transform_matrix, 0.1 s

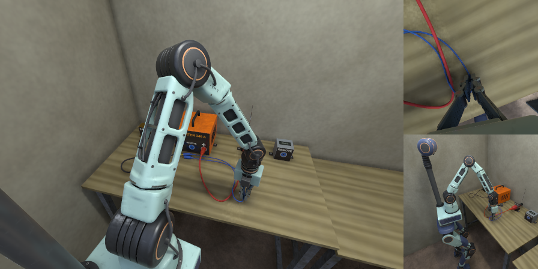R 408 -176 23, 6 -1 -100, -5 -100 1, 3. Base. Camera -96 -191 700, 74 31 -60, 38 -93 -1
matrix: 0.997 -0.052 0.063 0.408 -0.051 -0.999 -0.015 -0.176 0.063 0.012 -0.998 0.023; gripper: 0.003
base: 0.000 0.000 0.000

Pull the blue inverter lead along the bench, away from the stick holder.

matrix: 0.997 -0.043 0.063 0.410 -0.042 -0.999 -0.014 -0.189 0.063 0.012 -0.998 0.025; gripper: 0.000
